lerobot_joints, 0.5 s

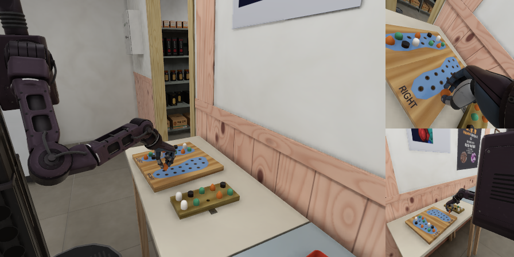R joints -7 41 -3 114 37 -63 6, 414 -269 86, 0 0 -100, 98 22 0, 13, tips 13 27 104, 20 51 105, 4 52 105, -8 35 47, -18 35 42. Torso joints 788. Camera 100 -945 491, 52 79 -33, 83 -55 -2
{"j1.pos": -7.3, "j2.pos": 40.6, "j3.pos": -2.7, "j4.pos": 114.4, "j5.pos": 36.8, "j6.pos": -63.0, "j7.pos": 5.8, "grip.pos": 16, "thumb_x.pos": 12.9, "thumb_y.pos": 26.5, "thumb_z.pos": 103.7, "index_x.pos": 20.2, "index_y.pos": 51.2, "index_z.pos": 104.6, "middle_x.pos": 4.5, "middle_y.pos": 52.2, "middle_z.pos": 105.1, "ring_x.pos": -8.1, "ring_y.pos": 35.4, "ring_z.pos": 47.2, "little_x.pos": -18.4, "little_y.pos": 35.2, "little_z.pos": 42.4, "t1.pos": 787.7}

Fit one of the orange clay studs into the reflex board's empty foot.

{"j1.pos": -7.9, "j2.pos": 35.7, "j3.pos": -6.5, "j4.pos": 119.7, "j5.pos": 28.0, "j6.pos": -66.9, "j7.pos": 11.0, "grip.pos": 0, "thumb_x.pos": 13.9, "thumb_y.pos": 41.6, "thumb_z.pos": 98.7, "index_x.pos": 18.9, "index_y.pos": 44.8, "index_z.pos": 102.5, "middle_x.pos": 4.5, "middle_y.pos": 43.4, "middle_z.pos": 101.2, "ring_x.pos": -8.2, "ring_y.pos": 35.6, "ring_z.pos": 47.1, "little_x.pos": -18.1, "little_y.pos": 35.2, "little_z.pos": 42.2, "t1.pos": 787.7}
